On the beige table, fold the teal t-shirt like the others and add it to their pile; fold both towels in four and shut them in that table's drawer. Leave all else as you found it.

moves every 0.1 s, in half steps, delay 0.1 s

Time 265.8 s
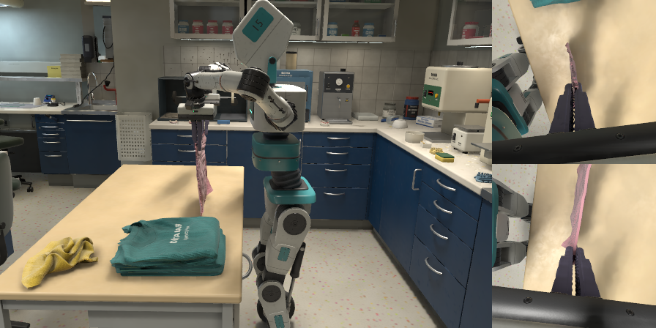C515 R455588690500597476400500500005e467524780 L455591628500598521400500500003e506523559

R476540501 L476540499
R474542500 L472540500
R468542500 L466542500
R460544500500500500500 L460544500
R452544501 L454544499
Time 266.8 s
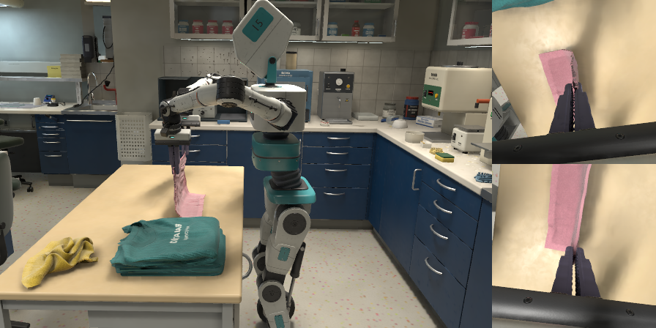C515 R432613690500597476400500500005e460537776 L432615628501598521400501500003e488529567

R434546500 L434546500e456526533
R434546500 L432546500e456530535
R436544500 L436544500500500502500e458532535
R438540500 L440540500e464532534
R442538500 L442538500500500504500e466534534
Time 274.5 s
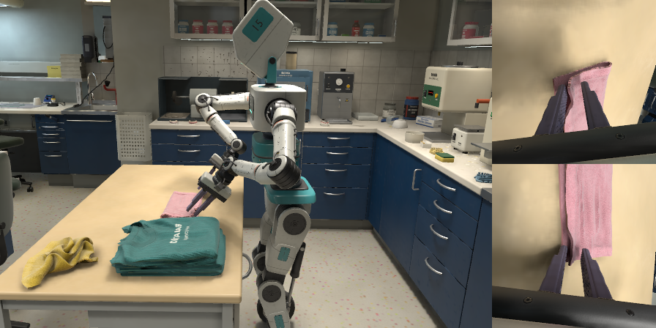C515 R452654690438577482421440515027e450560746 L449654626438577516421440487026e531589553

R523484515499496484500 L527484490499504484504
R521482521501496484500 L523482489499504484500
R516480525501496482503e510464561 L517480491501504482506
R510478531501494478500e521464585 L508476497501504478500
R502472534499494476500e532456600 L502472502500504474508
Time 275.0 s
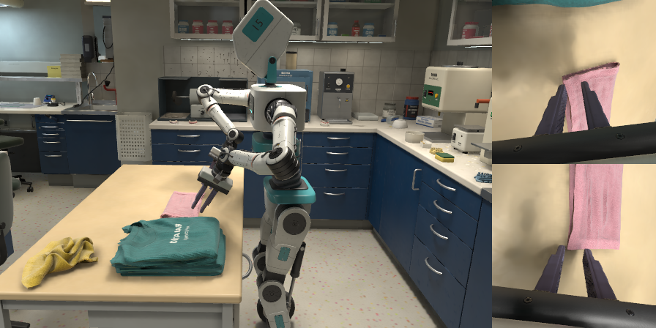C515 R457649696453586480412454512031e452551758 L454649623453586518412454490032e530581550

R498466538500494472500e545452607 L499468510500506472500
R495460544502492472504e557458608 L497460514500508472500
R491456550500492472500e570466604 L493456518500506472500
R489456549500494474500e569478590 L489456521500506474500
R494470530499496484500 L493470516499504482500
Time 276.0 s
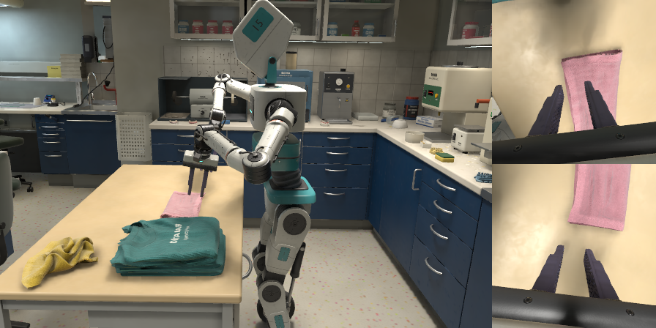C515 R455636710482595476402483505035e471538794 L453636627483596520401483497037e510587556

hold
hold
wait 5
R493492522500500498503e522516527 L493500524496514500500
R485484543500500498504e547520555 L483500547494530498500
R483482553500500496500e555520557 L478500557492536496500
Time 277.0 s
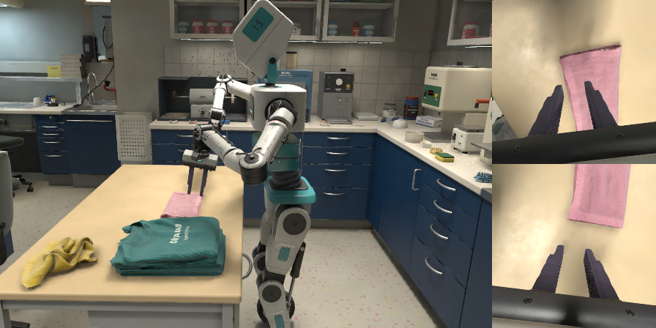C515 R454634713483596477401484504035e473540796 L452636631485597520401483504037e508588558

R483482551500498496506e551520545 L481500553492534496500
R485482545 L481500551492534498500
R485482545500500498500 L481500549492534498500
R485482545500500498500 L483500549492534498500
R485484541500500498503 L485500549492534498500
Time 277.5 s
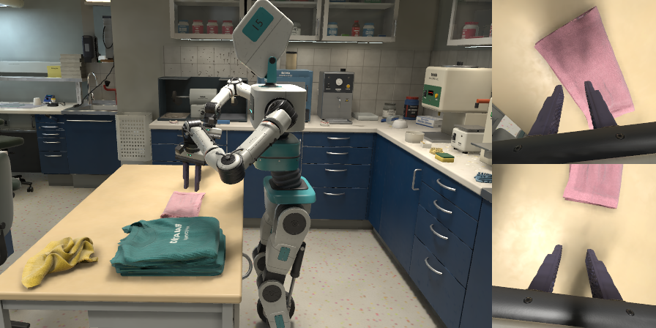C515 R450629727486596476401486504041e487544808 L446636646495599516408489538037e489593573

R486484539500500496500 L485502549492536498500e447484549
R486484539 L485502547492536496500e447472545
R486484537502498498500 L485502545492534496500e453476547
R486484535502498498504 L487502545494534498500e461484552
R486484533500500496500 L489502545494534498500e463478550
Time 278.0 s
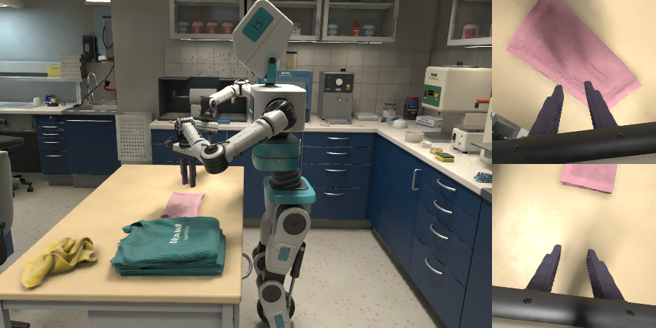C515 R446625737489596476401489502048e496545814 L442636659503600509426496567037e475588587

R488484531 L489502545494534498500e461466550
R488486527500500498500 L487502543492534498500
R488486525 L489502541492534498500
R488484525500500498500 L491506544494530500500
R488482525 L491508546496528502500
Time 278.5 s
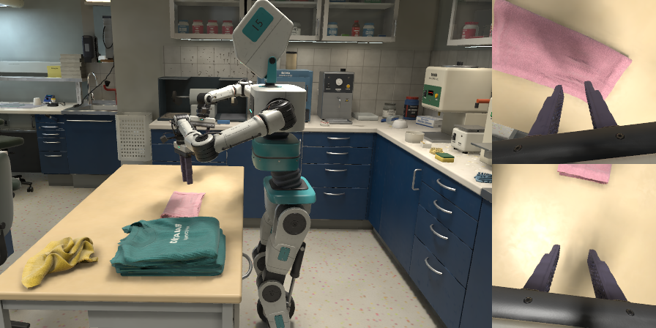C515 R443621745491597476400491502048e500546815 L439637671507600500451504587037e465582602

R486482525 L493514546496528502500
R488484525 L493518548498528504500
R489484523 L493522546498528504500
R489484519 L493524544496528504500
R491486517 L496526540496528504500
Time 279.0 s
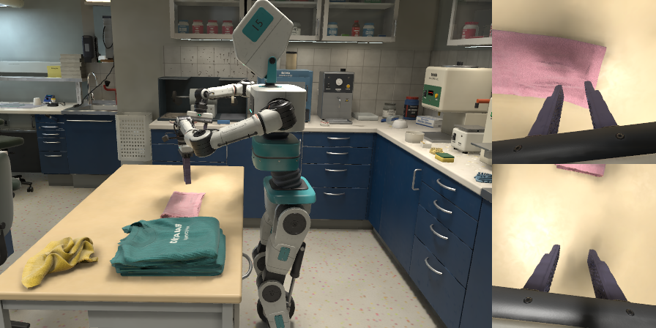C515 R440616752491597476400492503048e503547816 L437642683505600494476507597037e462581617

R493488516 L496528534496528504500
R493490510 L496530526496528504500
R496494506 L497530520498526504500
L499530512500516502500
L500530506500504500500
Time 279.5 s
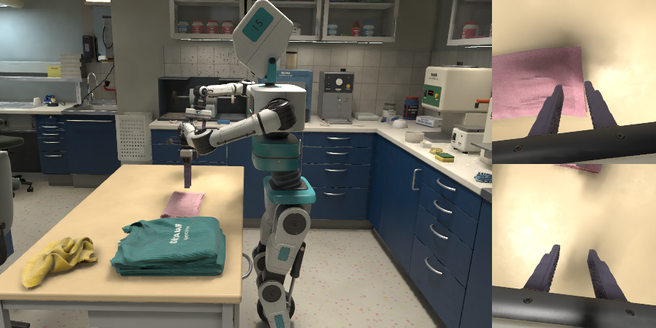C515 R438613755491597476400492502048e504547817 L436650691500599490501510599037e462582627

L500532502
L500532502
L500522500
hold
L500500500
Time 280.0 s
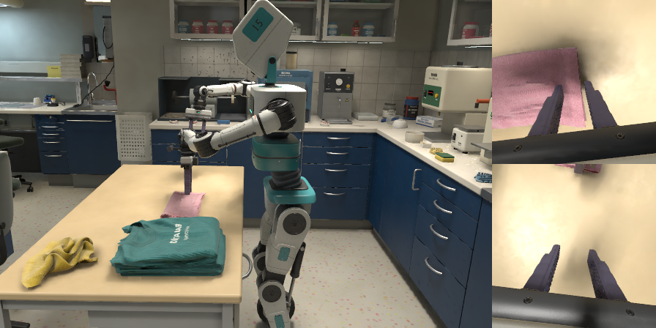C515 R438613755491597476400492503048e504547817 L436657692500599490502510599037e464585629

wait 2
L500502500
hold
L500502500
L500502500
L500504500
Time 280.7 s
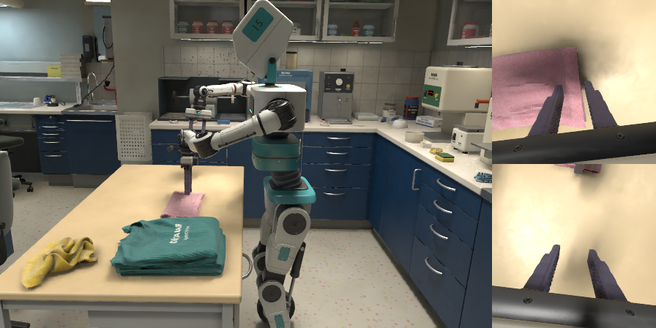C515 R438613755491597476400492503048e504547817 L436657692500599490502510599037e464586629

L500504500
hold
L500502500500500500497
L500504500
hold
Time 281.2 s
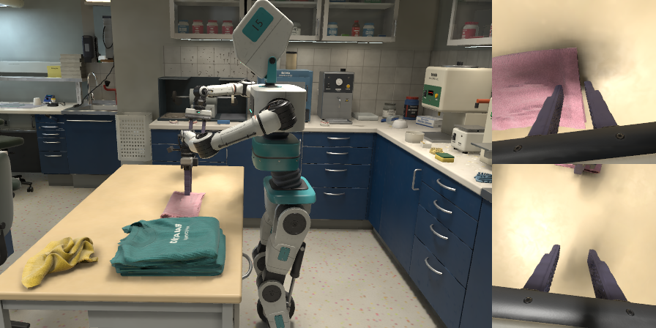C515 R438613755491597476400492503048e504547817 L436658692500599490502510599037e464586629

L500502500500500500496
L500504500500500500495
hold
hold
L500502500
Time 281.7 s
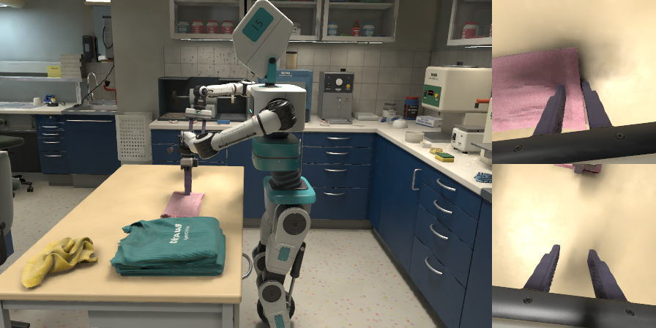C515 R438613755491597476400492503048e504547817 L436659692500599490502510599030e464586629

L500504500
hold
L500504500
hold
L500504500
L500506500
hold
hold
R500500502
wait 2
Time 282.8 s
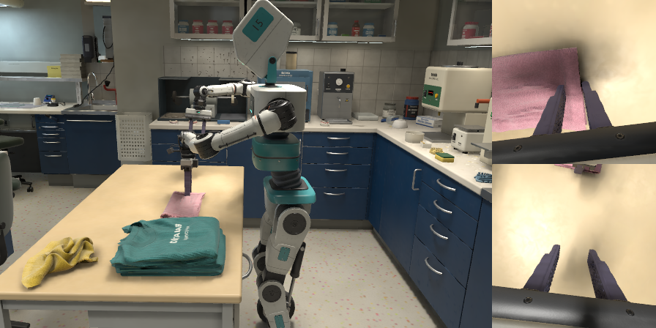C515 R438613755491597476400492503048e504547817 L436660692500599490502510599029e464587629

hold
hold
hold
hold
hold
hold
L500506500
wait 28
L500504500500500500495
hold
L500506500
hold
L502506500500500500497
hold
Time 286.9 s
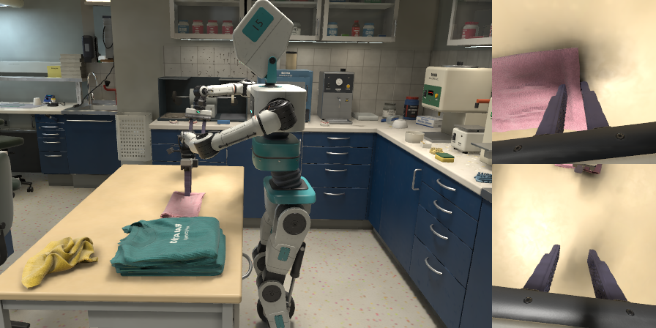C515 R438613755491597476400492503048e504547817 L436660692500599489502511599025e464587630

L500506500502500500496
hold
L502508500500500500497
hold
L500506500500500498495
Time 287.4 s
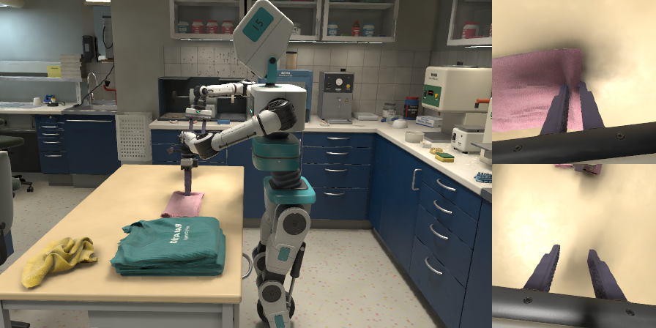C515 R438613755491597476400492503048e504547817 L436659692499599489502511599018e464586630

hold
L500508500502500500493
L502506500502500500493
L502506500502500500495
L502508500500500500495
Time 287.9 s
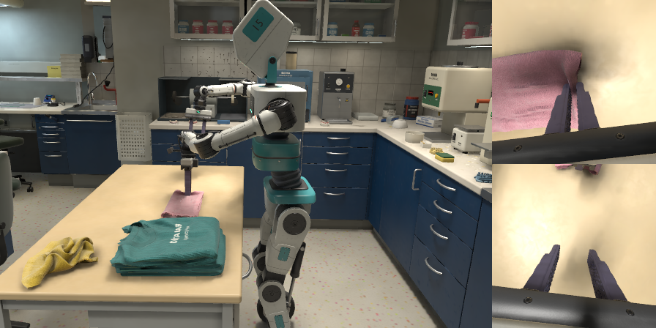C515 R438613755491597476400492503048e504547817 L436659692499599489502511599010e464586629

hold
L500506500
hold
hold
L500496498
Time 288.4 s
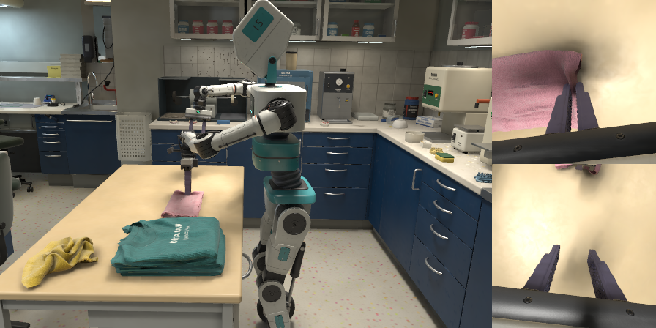C515 R438613755491597476400492503048e504547817 L436659692499599489502511599009e464586630

L500490496504500498500
L500482494506500498500
L501476490506500498500
L501472486
L499468484504500498500
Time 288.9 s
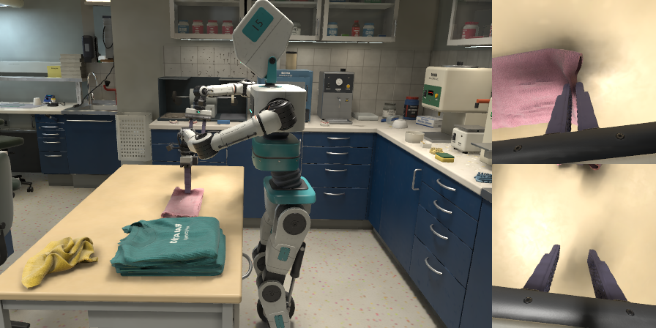C515 R438613755491597476400492503048e504547817 L436655690500600493502507600009e464586625

L499460476508500498500
L500456468512500499500
L500456460514500501500
L501458454514500499500
L501466454512498499500
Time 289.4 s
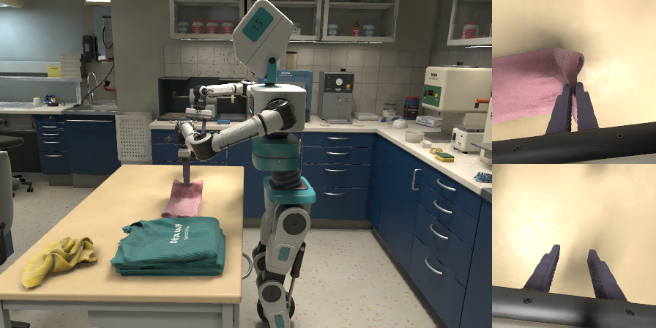C515 R438613755491597476400492503048e504547817 L436643681500600502502498600009e464583612

L501476456512498499500
L499482456512498499500
L499484456512498499500e520494441
L501488456512500499500
L501492458510500499500
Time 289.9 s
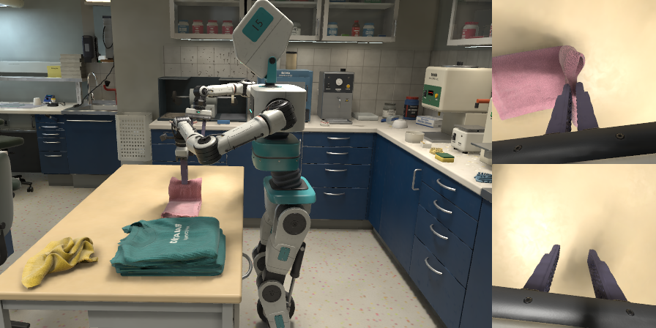C515 R438613755491597476400492503048e504547817 L436637669500599514501486599009e468583594

L502498472506498498500
hold
L500500502500500500500
hold
hold
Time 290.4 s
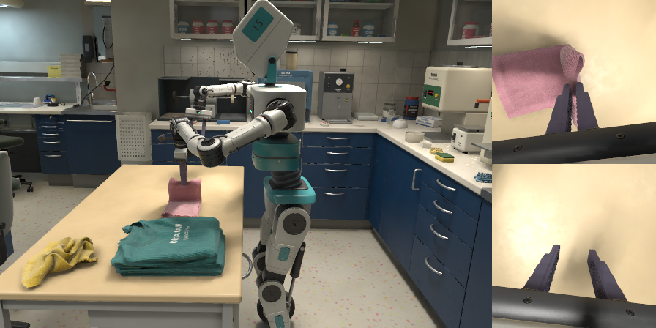C515 R438613755491597476400492503048e504547817 L436636664501598518500482598009e472583587

hold
hold
L499504480508500500500
L498506462516498501500
L499508454520498501500
L499508456518498501500
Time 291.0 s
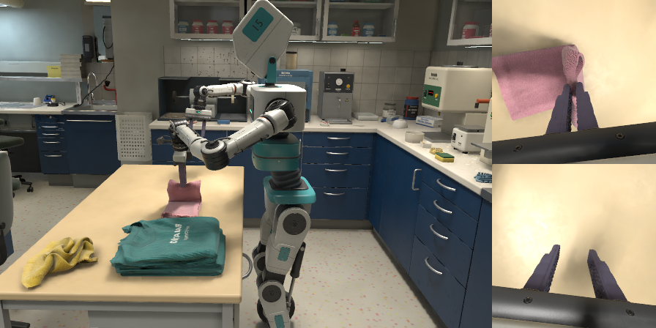C515 R438613755491597476400492502048e504547817 L436638657500596527499473596009e479584578

L498510460518498501500
L500514462518498499500
L500516462518500499500
L498518462518500501500
L500522462518500501500
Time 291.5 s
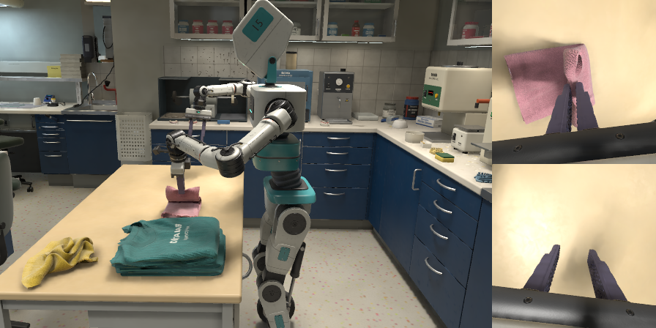C515 R438613755491597476400492503048e504547817 L436641648499591541499459591008e489586569

L500524464518500501500
L500524468518498499500
L500524472518498499500
L499524476516500501500
L499522478514500501500
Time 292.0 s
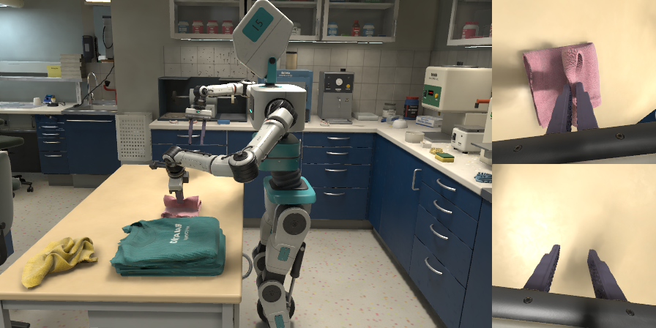C515 R438613755491597476400492503048e504547817 L436647639499583556498444583008e500588562

L501522480512500501500
L501520482512498501500
L501520486512498499500
L499520488512500499500
L498512494
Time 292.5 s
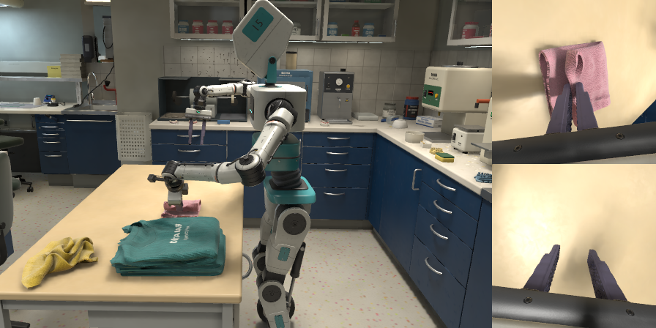C515 R438613755491597476400492503048e504547817 L436653634498575566498434575008e505590560

hold
hold
hold
L502498498500500500510
L502494496498500502520
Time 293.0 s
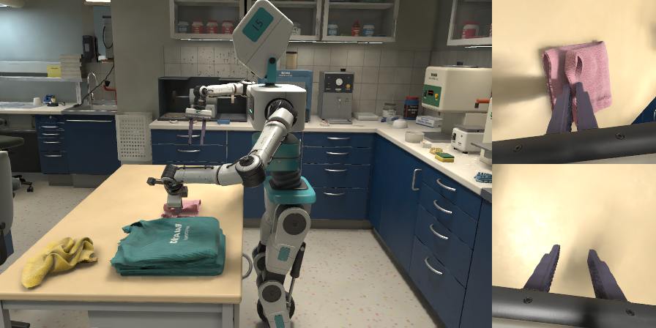C515 R438613755491597476400492503048e504547817 L436654633499574567498433574008e506591561

L500492496
L500494498498500500524
L500496498496500500500
L500496496496500500504
L500496494496500500500
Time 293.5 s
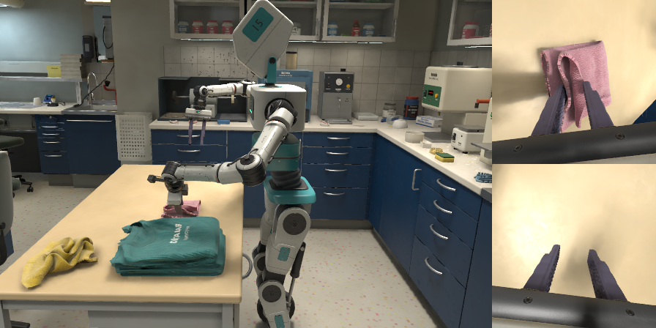C515 R438613755491597476400492503048e504547817 L436652632498576565499435576036e506590560

L500498494494500500500
L501498488490500499500
L501496480486500499500
L502494472484500499500
L500496468484500499503e497478492
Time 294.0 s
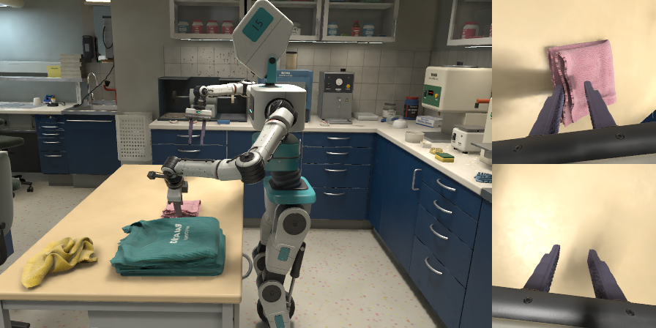C515 R438613755491597476400492503048e504547817 L436651628498582557498443582036e505588559

L500494466484500499500
L498492466482500499504
L496486472480498501500
L493478478480494503503
L493466480480494505500
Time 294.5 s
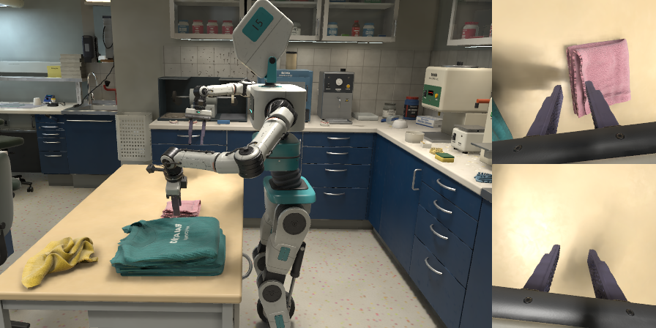C515 R438613755491597476400492503048e504547817 L436649620497591542497458590043e504583557

L491456481478494505500
L489448483478494503500
L487448487480496501500
L493466492488498501500
L498490498496498500503
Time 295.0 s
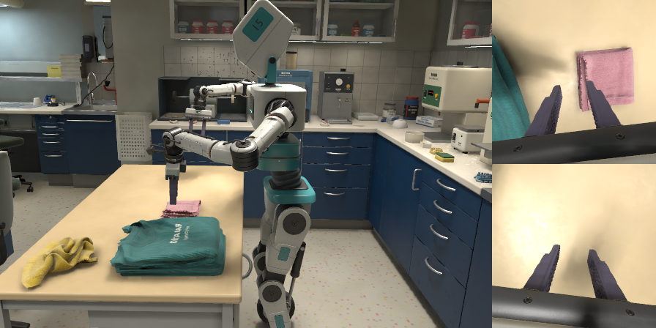C515 R438613755491597476400492503048e504547817 L433636615493597524493476597043e500577557

L500500498500500500500
hold
hold
hold
hold
L487486477498486502500
